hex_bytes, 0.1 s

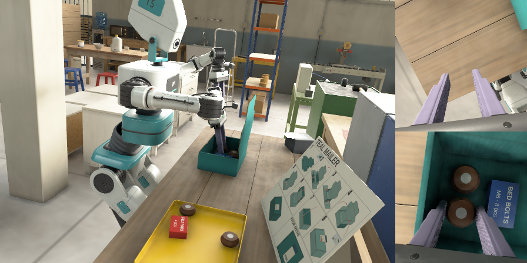R 167 545 1412, 25 97 -8, -29 0 -96, 50. L 155 397 1693, 14 99 -9, -52 0 -85, 40. Base. Camera 579, 3 32 95, 100 -9 0

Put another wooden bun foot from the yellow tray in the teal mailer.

7F27FE82D800800800854800800800800800800B07800800800
